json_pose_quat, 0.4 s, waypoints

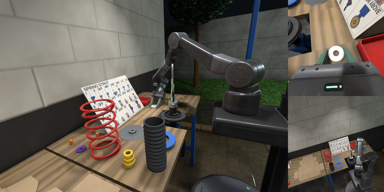R 600 -170 16, 12 70 -71, 99 -17 0, 52. Base. Camera 165 751 418, 47 -83 -30, -88 -47 -8
{"arm": {"position": [0.600, -0.170, 0.016], "rotation": [0.248, -0.706, -0.595, -0.292], "gripper": 0.052}, "base": [0.000, 0.000, 0.000]}

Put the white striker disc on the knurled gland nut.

{"arm": {"position": [0.594, -0.167, 0.062], "gripper": 0.042}}
